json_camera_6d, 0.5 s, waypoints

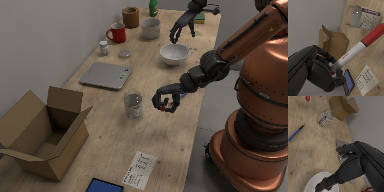R 173 -250 1033, 5 73 68, -89 34 -30, 81, tips 13 -10 103, 18 89 104, 3 90 105, -11 90 102. L 57 50 767, -25 92 30, 94 31 -15, 5, tips 14 -26 90, 15 -50 91, 5 -37 54, -8 -35 49. Camera 722, -5 -73 -68
{"right": {"position": [0.173, -0.250, 1.033], "rotation": [0.448, 0.591, -0.670, -0.892, 0.341, -0.296], "gripper": 0.081, "thumb": [0.013, -0.010, 0.103], "index": [0.018, 0.089, 0.104], "middle": [0.003, 0.090, 0.105], "ring": [-0.011, 0.090, 0.102]}, "left": {"position": [0.057, 0.050, 0.767], "rotation": [0.233, -0.240, 0.942, 0.939, 0.308, -0.154], "gripper": 0.005, "thumb": [0.014, -0.026, 0.090], "index": [0.015, -0.050, 0.091], "middle": [0.005, -0.037, 0.054], "ring": [-0.008, -0.035, 0.049]}}

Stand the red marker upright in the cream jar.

{"right": {"position": [0.173, -0.251, 1.033], "rotation": [0.448, 0.591, -0.671, -0.892, 0.341, -0.296], "gripper": 0.081, "thumb": [0.013, -0.010, 0.103], "index": [0.018, 0.089, 0.104], "middle": [0.003, 0.090, 0.105], "ring": [-0.011, 0.090, 0.102]}, "left": {"position": [0.023, -0.004, 0.763], "rotation": [0.289, 0.097, 0.952, 0.833, 0.464, -0.301], "gripper": 0.000, "thumb": [0.015, -0.028, 0.090], "index": [0.016, -0.047, 0.090], "middle": [0.005, -0.037, 0.054], "ring": [-0.008, -0.036, 0.048]}}
